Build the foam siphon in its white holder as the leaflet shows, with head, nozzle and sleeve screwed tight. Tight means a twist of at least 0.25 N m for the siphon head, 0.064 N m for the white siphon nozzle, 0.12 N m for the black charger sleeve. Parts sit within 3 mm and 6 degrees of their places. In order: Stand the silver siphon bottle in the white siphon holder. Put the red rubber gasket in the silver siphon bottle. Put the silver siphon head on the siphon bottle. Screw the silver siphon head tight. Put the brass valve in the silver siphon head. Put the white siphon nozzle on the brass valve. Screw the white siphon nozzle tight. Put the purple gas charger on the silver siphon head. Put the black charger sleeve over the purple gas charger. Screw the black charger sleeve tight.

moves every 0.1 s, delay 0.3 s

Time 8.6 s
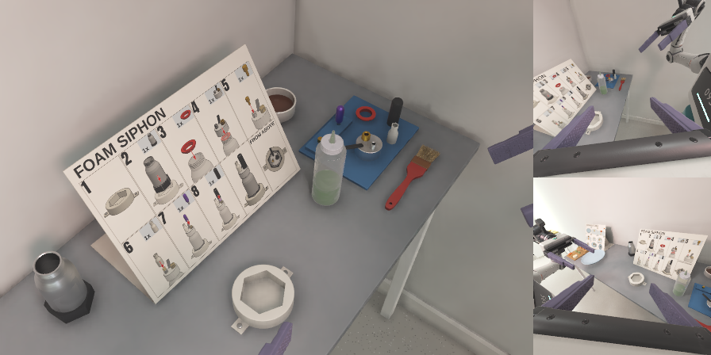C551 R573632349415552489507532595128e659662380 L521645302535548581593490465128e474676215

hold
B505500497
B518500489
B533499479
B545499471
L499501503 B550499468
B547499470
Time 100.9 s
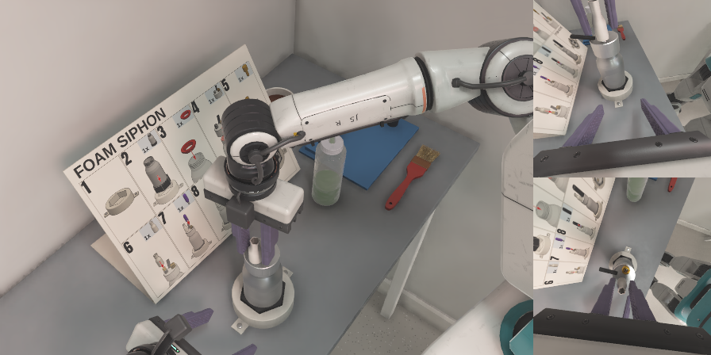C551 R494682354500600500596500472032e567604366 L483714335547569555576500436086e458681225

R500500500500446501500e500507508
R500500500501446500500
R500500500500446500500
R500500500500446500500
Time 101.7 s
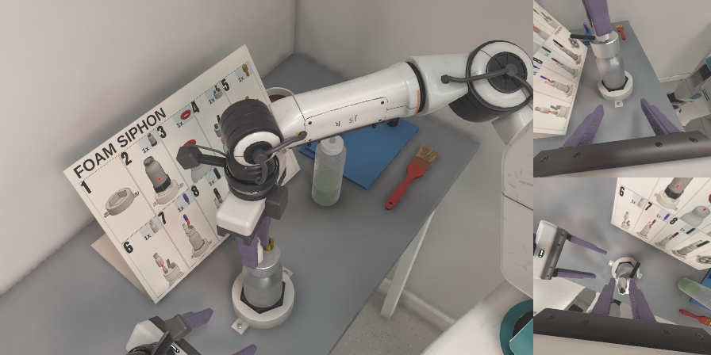C551 R494682354500600500518500598032e566613373 L483714335547569555576500436086e458681225

R500500500500446500500e500506503
R500500500500446500500
R500500500500446500500
R500500500500446500500
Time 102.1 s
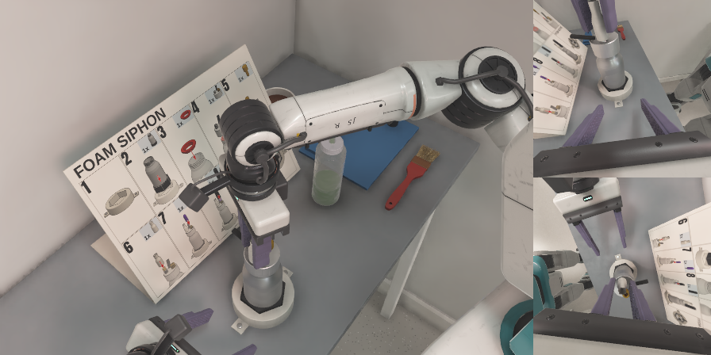C551 R494682354500600500440500580032e566617375 L483714335547569555576500436086e458681225

R500500500500446500500
R500500499500446500500
R500500500500446500500
R500500500500446500500
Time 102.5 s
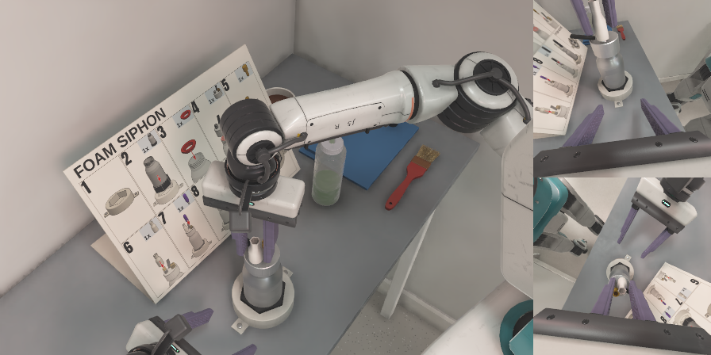C551 R494682354500600500400500509032e565621377 L483714335547569555576500435086e458681225

R500500500500447500500
R500500500500446500500e498503500
R500501500500446500500
R500500500501446500500
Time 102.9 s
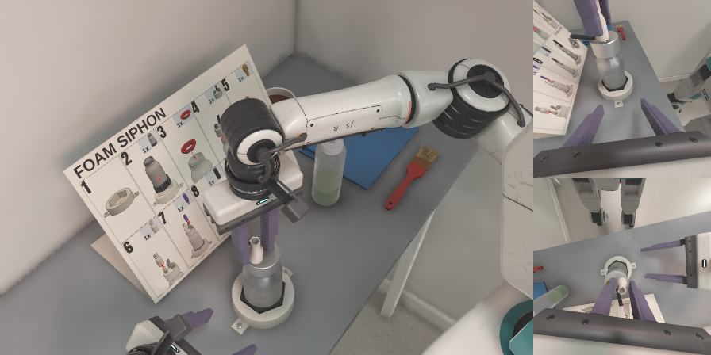C551 R494682354500600499426499432032e565624378 L483714335547569555576500435086e458681225

R500500500501450500500
R500500500500469500500
hold
R500500500
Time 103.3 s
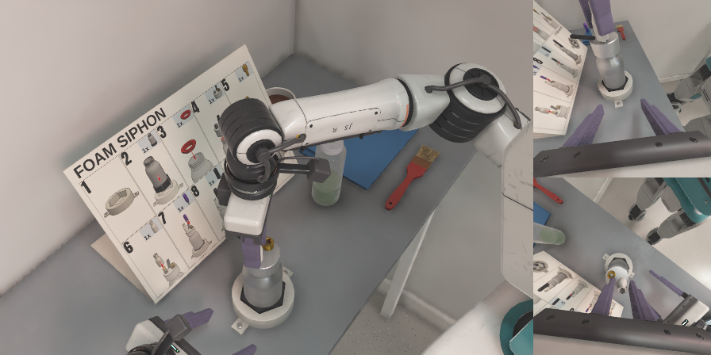C551 R494682354500600500498500400032e564626378 L483714335547569555576500436086e458681225

hold
R500500500500500500483
hold
hold
hold
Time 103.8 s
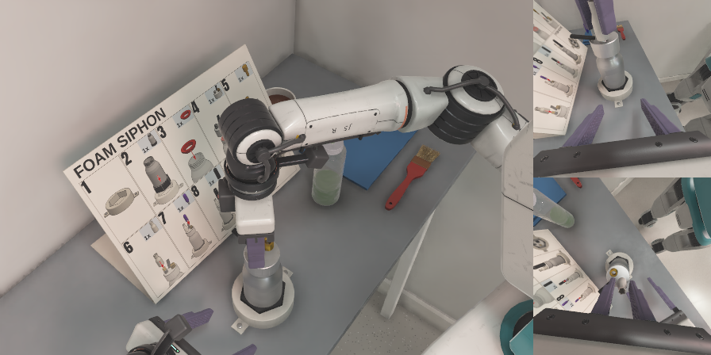C551 R494682354500600500507500400032e564626378 L483714335547569555576500435086e458681225

R500500500500504500500
R500500500500523500492
R500500500500544500500
R500500500500552500500
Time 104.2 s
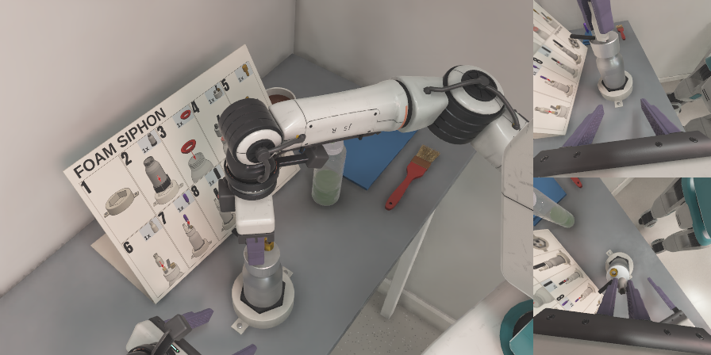C551 R494682354500600500507500400021e564626378 L483714335547569555576500435086e458681225

R500500500500553500500
R500500500500554500500e502491498
R500500500500554500500
R500500500500554500500
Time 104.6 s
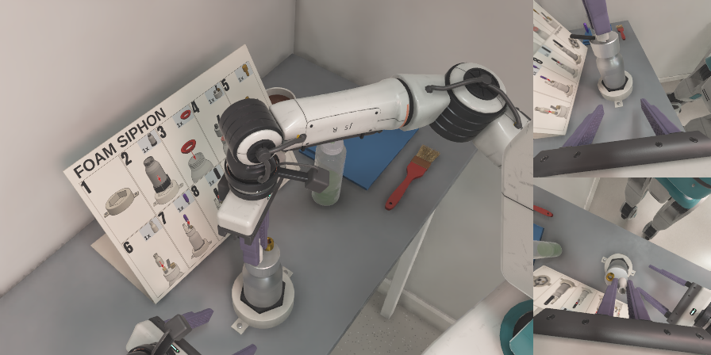C551 R494682354500600500445500417021e565625378 L483714335547569555576500435086e458681225

R500500500500554500500
R500500500500554500500
R500500500500554500500
R500500500499554500500
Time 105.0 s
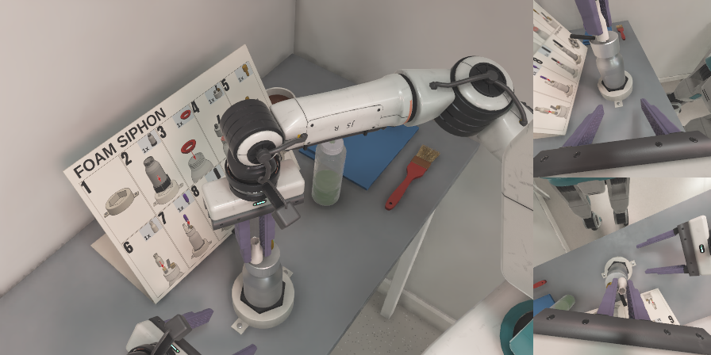C551 R494682354500600500401500485021e565621377 L483714335547569555576500435086e458681225

R500500500499554500500e501490496
R500500500500554500500
R500500500500554500500
R500500500500554500500
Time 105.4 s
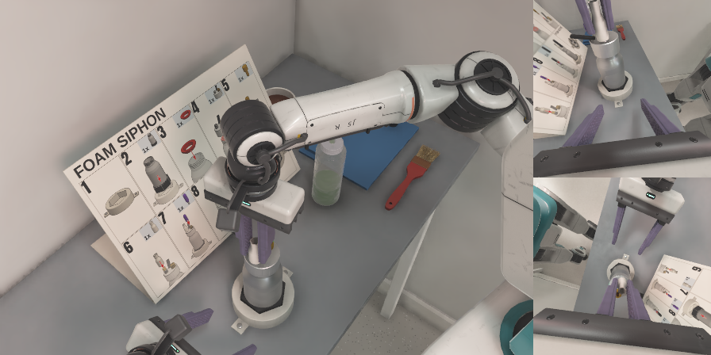C551 R494682354500600500423500563021e566618376 L483714335547569555576500435086e458681225

R500500500500554500500
R500500500500554500500
R500500500500554500500e501489493
R500500500499554500500
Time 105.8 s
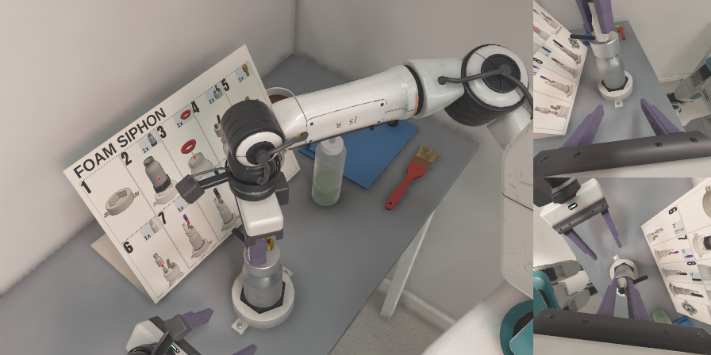C551 R494682354500600500495500600021e567614374 L483714335547569555576500435086e458681225

R500500500499554500500
R500500500500553500500
R500500499500553500500
R500500499500554500500e500488489
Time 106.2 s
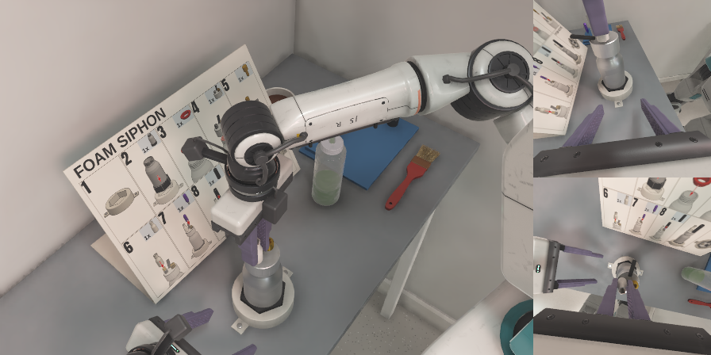C551 R494682354500600500571500570021e567609371 L483714335547569555576500435086e458681225

R500500500500554500500
R500500500500554500500
R500500500500554500500
R500500499500554500500
